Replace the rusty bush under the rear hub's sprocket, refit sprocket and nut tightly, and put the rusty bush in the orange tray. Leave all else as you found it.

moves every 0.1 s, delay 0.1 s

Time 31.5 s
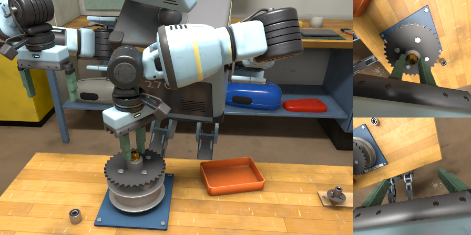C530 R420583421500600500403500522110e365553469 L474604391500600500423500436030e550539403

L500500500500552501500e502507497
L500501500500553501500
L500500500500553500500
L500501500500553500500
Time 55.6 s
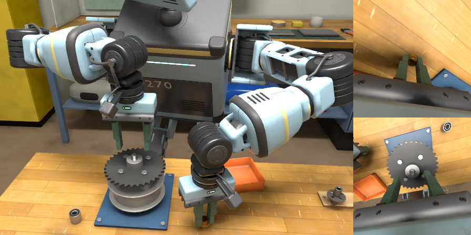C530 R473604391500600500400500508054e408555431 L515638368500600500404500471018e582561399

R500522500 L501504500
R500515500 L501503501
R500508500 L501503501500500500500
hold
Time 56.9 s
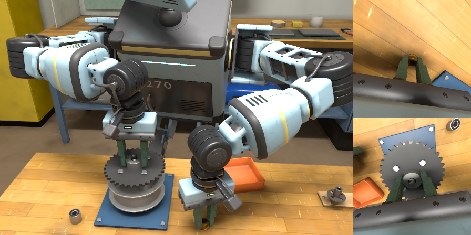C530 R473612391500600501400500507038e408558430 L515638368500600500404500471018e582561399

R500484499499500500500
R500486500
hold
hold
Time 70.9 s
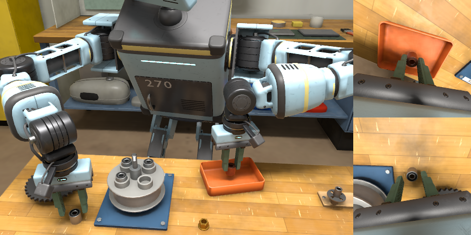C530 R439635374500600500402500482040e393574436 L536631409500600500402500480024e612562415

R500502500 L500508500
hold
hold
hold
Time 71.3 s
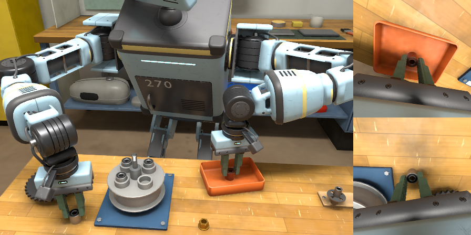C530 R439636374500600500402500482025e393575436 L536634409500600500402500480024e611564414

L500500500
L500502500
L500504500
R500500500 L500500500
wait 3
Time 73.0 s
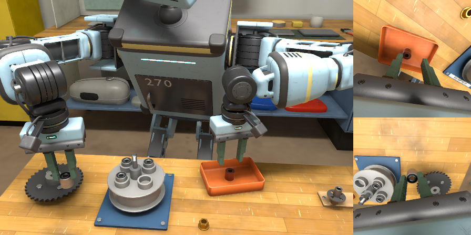C530 R439605374500600499402500482025e394561437 L533619403500600500403500474042e611558414

R523463505 L493499486
R538476509e521485492 L498500496500499500500
R546488511e524488491
R549496511e526493490 Le501497501
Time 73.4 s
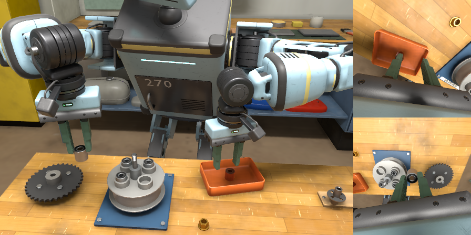C530 R451591377500600499402500482025e400553435 L530619399500600500404500471042e607557412

R549500511e528496489
R549502511e529496490 L500500500
R543512509
R535523507
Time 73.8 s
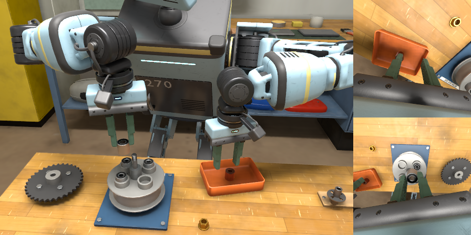C530 R472592382500600499402500482025e412550430 L531619399500600500404500471042e607556412

R519534504
R506539501
R500533500
R500522500
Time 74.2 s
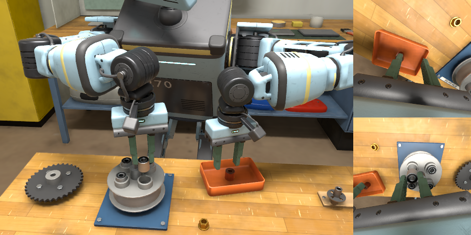C530 R480606383501600499402500482025e417557428 L531619399500600500404500471042e607556412

R500511500
hold
hold
hold
R500501500
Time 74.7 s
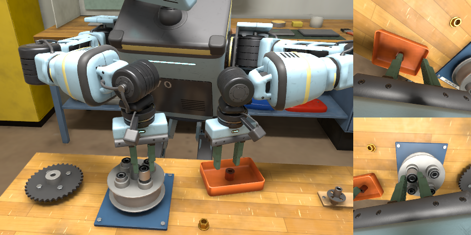C530 R480611383501600499402501482025e416561427 L531619399500600500404500471042e607556412

R500503500
R500505500501500501500
R500505500
R500505500
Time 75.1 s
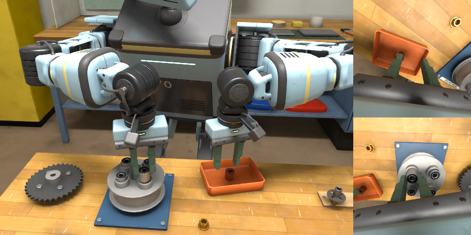C530 R480612383500600500402500482025e417561427 L531619399500600500404500471042e607556412

R500506500
R500506500
R499508499
R499509499
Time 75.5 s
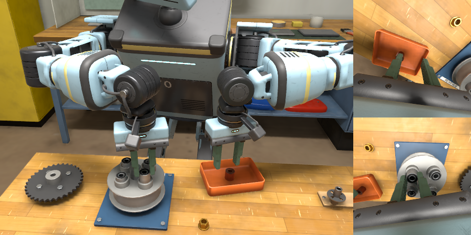C530 R480614383500600500402500482025e417562427 L531619399500600500404500471042e607556412

R499511499500500500500e499501500
R499512499
R499513499
R499515499
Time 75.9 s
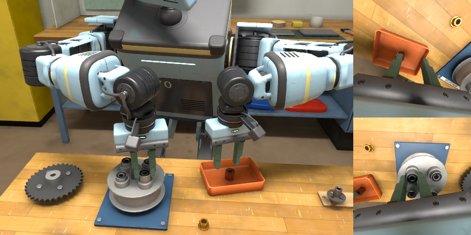C530 R480614383501600499402500482025e416562427 L531619399500600500404500471042e607557412

R499516499
R500501499500500500500
hold
R500499499500500500500
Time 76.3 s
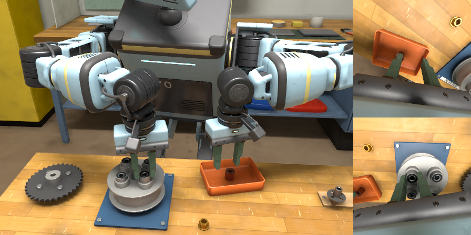C530 R480615383501600500402500482025e416563427 L531619399500600500404500471042e607557412

hold
hold
hold
R499499499500500500510
R499499499500500500508
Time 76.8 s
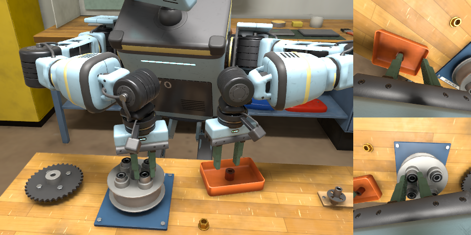C530 R480615383501600500402501482025e416563427 L531619399500600500404500471042e607557412

hold
hold
hold
R500495500
R500490500
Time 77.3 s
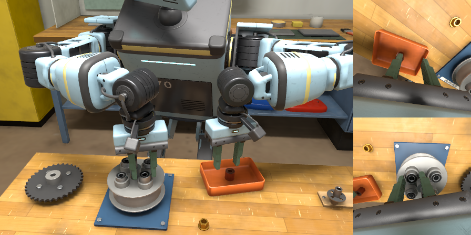C530 R480615383501600500402501482033e416563427 L531619399500600500404500471042e607557412

R501492500
hold
hold
R499501500500500501481
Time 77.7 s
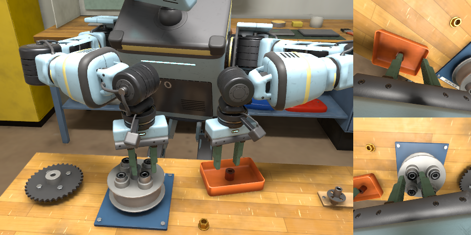C530 R480612383501600500402501482033e416561427 L531619399500600500404500471042e607557412

hold
R500500500500500500500
hold
hold
R500504500
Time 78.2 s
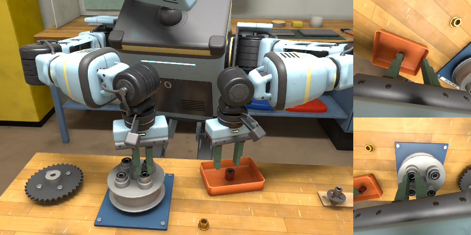C530 R480612383500600500402500482014e417561427 L531619399500600500404500471042e607557412

R500509500
R500511500
R500510500
R500514500
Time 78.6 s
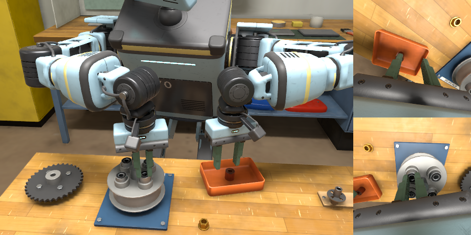C530 R480614383500600500402500482014e416562427 L531619399500600500404500471042e607557412

R500519500
R500522499
R500522499
R500522499
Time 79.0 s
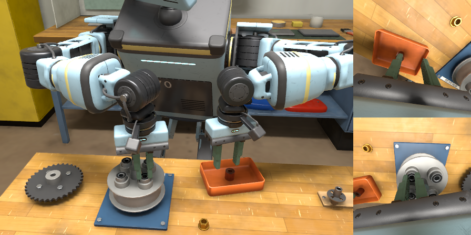C530 R480616383500600499402500482014e416563427 L531619399500600500404500471042e607557412

hold
hold
R500509499501501500500
R500494500501503500540e500492501
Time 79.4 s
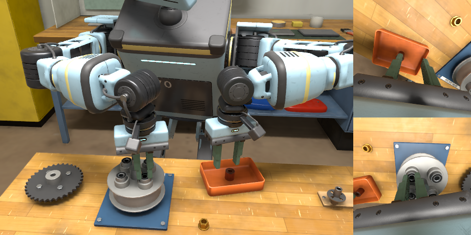C530 R480616383500600499402500482014e417564427 L531619399500600500404500471042e607557412

R500473500500504499540
R498454501499503499540 L499500498
R487456505500503500526 L494501489
R474467508500503500500 L487501475
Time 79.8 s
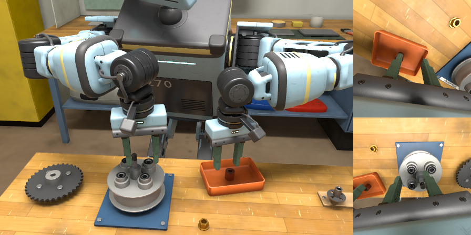C530 R479603384500600500401500487055e417557428 L530619398500600500404500471042e607556412

R460483510500503500500e465490514 L480502462
R452495513500504500500e457497518 L476504455
R450500515501504500500e456501521 L476511455
R450501515501503500500 L478517458
